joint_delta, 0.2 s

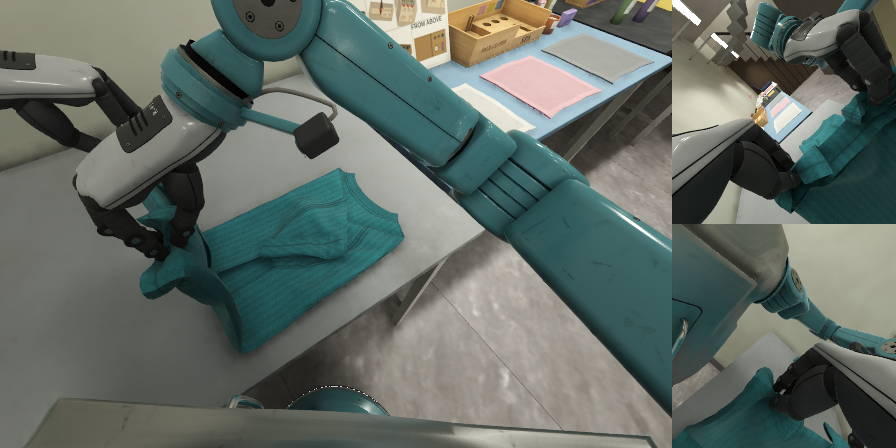R joints 82 -8 -58 94 98 -79 -29, 289 178 258, -15 21 -97, -57 78 26, 1, tips 14 36 125, 22 52 126, 3 52 125. L joints 71 88 -43 126 114 -57 -18, 417 272 258, 12 -17 -98, -57 79 -21, 1, tips 15 -35 124, 21 -50 125, 6 -51 126. Torso joints 251. Base. Head 3 56. Camera 161 4 493, 56 3 -83, 5 -100 0

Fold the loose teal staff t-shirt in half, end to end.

R500483497485502501485499t506537481i497475487m502488493 L492539496508524517485499t504463482i498523487m499513492 B501498488 E501500
